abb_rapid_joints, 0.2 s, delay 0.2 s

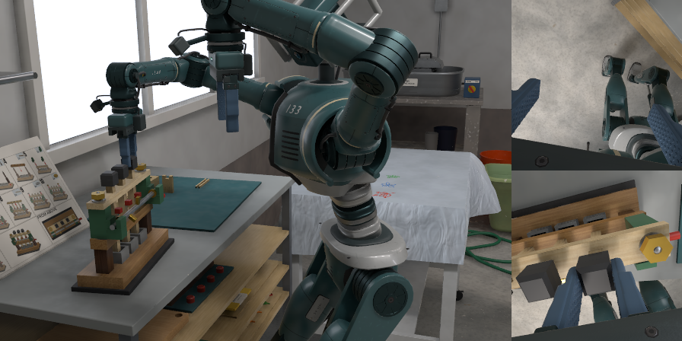R joints 112 29 -100 86 -71 92 77, 495 -124 253, -1 0 -100, -36 -93 0, 30. L joints -6 124 45 109 -43 107 -137, 299 297 419, 0 0 -100, 0 -100 0, 110. Torso joints 407. Base. Camera 432 1363 613, -16 -95 -26, -98 17 -2
T_ROB_R: MoveAbsJ [112.0,28.9,-100.3,86.1,-70.7,92.1,77.0], vmax, fine, tool0;
T_ROB_R: g_MoveTo 29.5;
T_ROB_L: MoveAbsJ [-5.6,124.0,44.7,109.4,-43.3,107.2,-137.4], vmax, fine, tool0;
T_ROB_L: g_MoveTo 110.0;
Set_torso [406.9];
Set_base [0.0,0.0,0.0];

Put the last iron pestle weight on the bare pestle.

T_ROB_R: MoveAbsJ [111.3,29.1,-100.6,86.6,-71.2,91.3,77.2], vmax, fine, tool0;
T_ROB_R: g_MoveTo 18.5;
Set_base [-0.1,-0.1,0.0];
